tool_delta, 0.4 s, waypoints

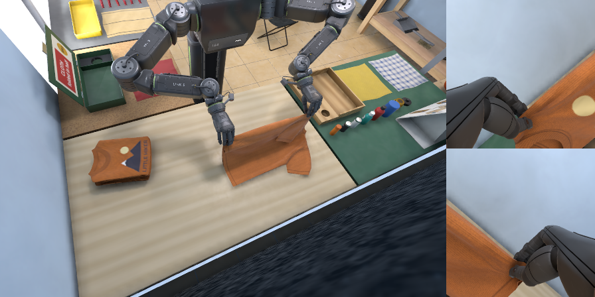R 81 672 395, 20 88 -43, 36 -48 -80, 0, tips 13 30 105, 18 41 105, 4 42 106, -10 39 103, -23 40 92. L 417 673 547, 20 88 -43, -36 47 80, 1, tips 13 -29 104, 18 -43 106, 7 -43 106, -10 -38 103, -23 -40 92. Base. Camera 819, 7 88 48, 100 -8 0

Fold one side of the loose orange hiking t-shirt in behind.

R500467509500500499501t505534481i496480489m500489494r500500500l500501500 L500533510501500500499t504466482i497520490m497511494r500500500l500499500 B500500500
